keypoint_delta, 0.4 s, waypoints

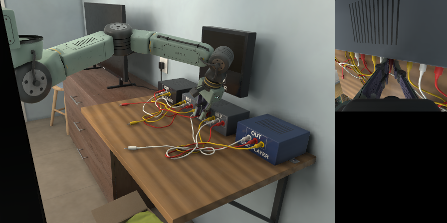R 137 401 960, -15 92 37, 50 39 -77, 10. Base. Camera 458, 1 38 92, 100 -2 0

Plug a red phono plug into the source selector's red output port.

R499500499493493514510507487 B500500500
